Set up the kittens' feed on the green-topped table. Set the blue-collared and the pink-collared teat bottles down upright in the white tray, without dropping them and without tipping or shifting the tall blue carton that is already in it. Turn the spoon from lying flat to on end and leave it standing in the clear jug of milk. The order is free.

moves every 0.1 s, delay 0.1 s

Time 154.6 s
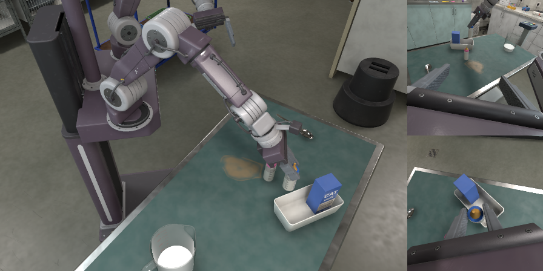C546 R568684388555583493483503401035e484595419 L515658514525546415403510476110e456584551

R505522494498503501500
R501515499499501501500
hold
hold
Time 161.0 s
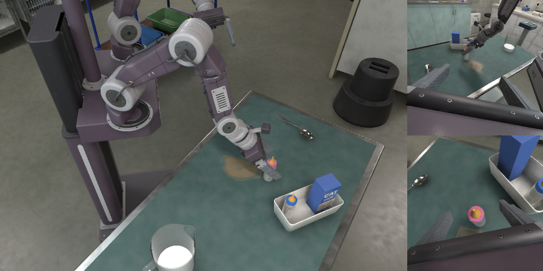C546 R560712423564577505508500400104e493600427 L514658515525546415403510477110e455584551

hold
R499499500500500500460
R499499500500500500460
R499499500500500500460
R499499500500500500460
R499499500500500500460
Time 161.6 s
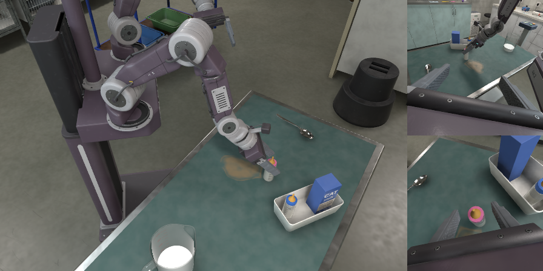C546 R560712423563577505508500400063e493600427 L514658515525546415403510477110e456584551

hold
hold
hold
R499495501500500500495
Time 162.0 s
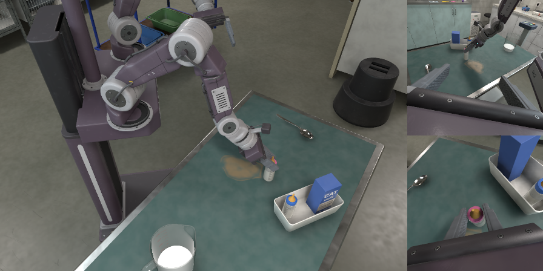C546 R560712423563577505508500400035e493600427 L514658515525546415403510477110e456584551

R499488501
R500479499500500498500
R502471495501501496500
R507466488503502496500
